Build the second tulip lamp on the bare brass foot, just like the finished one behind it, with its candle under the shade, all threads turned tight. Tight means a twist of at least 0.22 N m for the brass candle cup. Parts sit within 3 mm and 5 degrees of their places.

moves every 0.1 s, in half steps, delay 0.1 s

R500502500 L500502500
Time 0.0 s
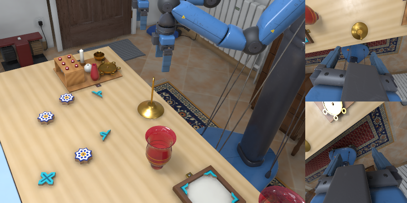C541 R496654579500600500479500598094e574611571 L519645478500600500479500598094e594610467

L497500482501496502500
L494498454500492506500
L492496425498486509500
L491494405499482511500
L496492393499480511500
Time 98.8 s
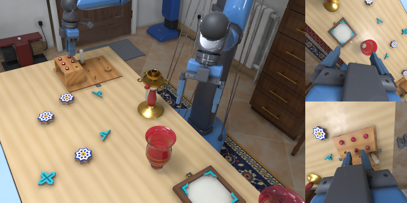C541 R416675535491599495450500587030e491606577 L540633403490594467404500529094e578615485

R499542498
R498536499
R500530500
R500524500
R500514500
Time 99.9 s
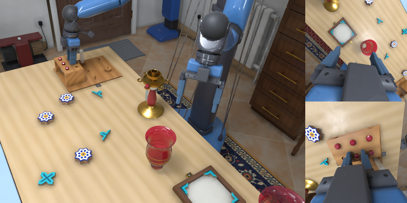C541 R417686535491599495450500587029e488604576 L540633403490594467404500529094e578615485

R500502500500500500497
hold
R500502500500500500497
hold
R500502500500500500497
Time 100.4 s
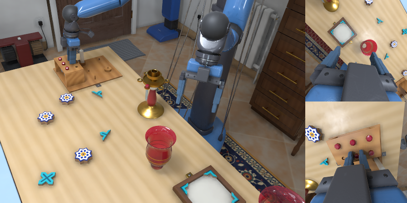C541 R417686535491599495450500587021e488604576 L540633403490594467404500529094e578615485

hold
R500502500500500500497
hold
R500502500500500500497
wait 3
R500474500
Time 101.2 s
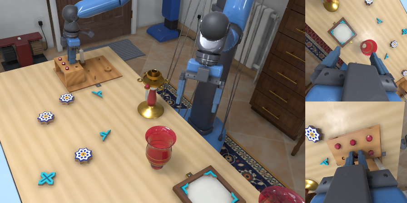C541 R417686535491599495450500587016e488604576 L540633403490594467404500529094e578615485

R500446500
R500432500
R502426501
R505418497500498500500
R513420486500494500500
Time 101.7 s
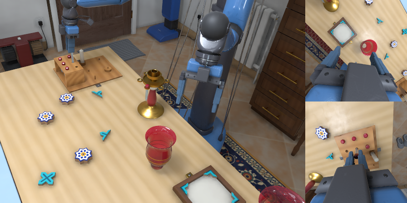C541 R417669535490599495450500587016e491607578 L540633403490594467404500529094e578615485

R540444462501482498500
R568468438501470498500
R580478427500464500500
R582480426500462500500
R580480427500462500500
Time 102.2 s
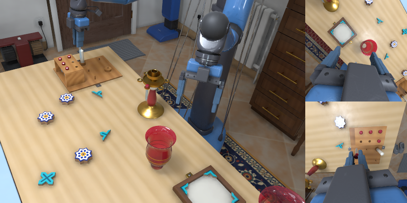C541 R432656521492599493431500572016e497609575 L540633403490594467404500529094e578615485

R578480427500464500500
R578480429499464498500
R580480429499464498500
R580480427500464500500
R580480427500462500500
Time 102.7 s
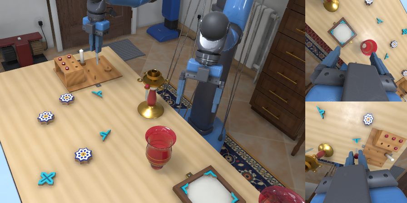C541 R454650500495599491410499544016e505609568 L540633403490594467404500529094e578615485

R580480429499464498500
R581480431499464498500
R584480436500464500500
R590480443500462500500
R595480452499462498500
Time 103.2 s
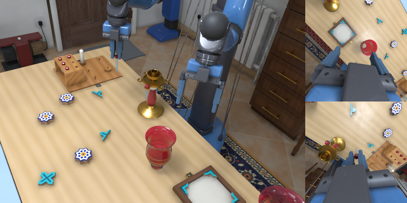C541 R477644481498599490400499509016e510606558 L540633403490594467404500529094e578615485

R599480459499464498500
R601480467500466500500
R605480474500466500500
R604480480499466498500
R599486482499468498500
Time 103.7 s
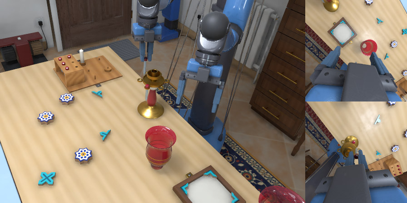C541 R506637471502600490403499474016e520604551 L540633403490594467404500529094e578615485

R575516488500474500500
R548544493500484500500
R520550497499494498500
R504540499
R498522501
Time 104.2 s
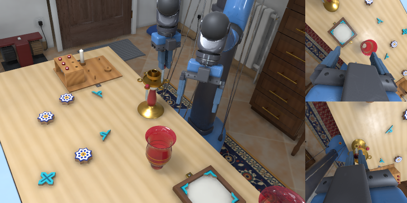C541 R520644468504599491409500459016e526604551 L540633403490594467404500529094e578615485

hold
hold
hold
hold
hold
hold
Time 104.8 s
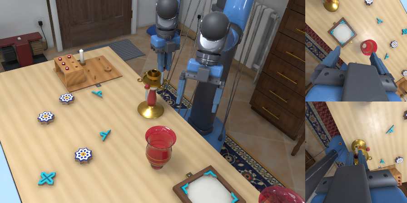C541 R520646468504599490409500459016e526605551 L540633403490594467404500529094e578615485

R502516501502500501500
R503530503
R502534501
R501538502
R501552502
